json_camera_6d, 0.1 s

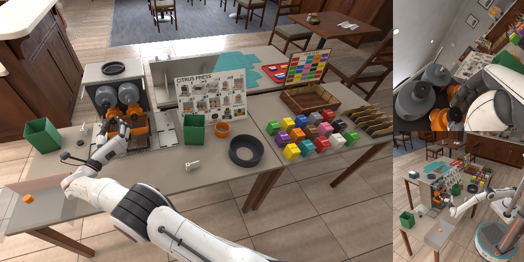R -375 -37 843, -26 -73 63, 96 -26 10, 24, tips 20 43 176, 33 89 178, 9 88 177, -15 61 80, -31 60 72. Base. Camera 826, 0 -67 -74
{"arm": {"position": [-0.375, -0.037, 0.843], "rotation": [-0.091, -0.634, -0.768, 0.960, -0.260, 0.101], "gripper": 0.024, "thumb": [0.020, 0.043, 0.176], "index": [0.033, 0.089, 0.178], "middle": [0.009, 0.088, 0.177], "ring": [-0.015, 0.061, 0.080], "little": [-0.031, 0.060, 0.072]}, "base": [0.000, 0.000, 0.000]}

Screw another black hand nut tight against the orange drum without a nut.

{"arm": {"position": [-0.374, -0.037, 0.842], "rotation": [0.345, -0.692, -0.634, 0.902, 0.059, 0.427], "gripper": 0.010, "thumb": [0.025, 0.073, 0.166], "index": [0.031, 0.075, 0.173], "middle": [0.008, 0.075, 0.172], "ring": [-0.015, 0.062, 0.079], "little": [-0.031, 0.060, 0.072]}, "base": [0.000, 0.000, 0.000]}
